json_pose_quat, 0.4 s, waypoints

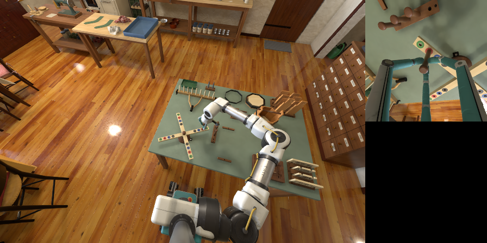R 619 -46 956, 19 6 -98, -57 82 -6, 9, tips 0 -12 199, 10 5 199, -9 5 199. Base. Camera 58 8 1909, 50 11 -86, 20 -98 0
{"arm": {"position": [0.619, -0.046, 0.956], "rotation": [0.103, -0.300, 0.948, 0.002], "gripper": 0.009, "thumb": [0.000, -0.012, 0.199], "index": [0.010, 0.005, 0.199], "middle": [-0.009, 0.005, 0.199]}, "base": [0.000, 0.000, 0.000]}

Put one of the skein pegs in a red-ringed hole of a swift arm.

{"arm": {"position": [0.581, -0.058, 0.956], "gripper": 0.007, "thumb": [0.000, 0.003, 0.193], "index": [-0.009, -0.008, 0.190], "middle": [0.010, -0.009, 0.190]}}
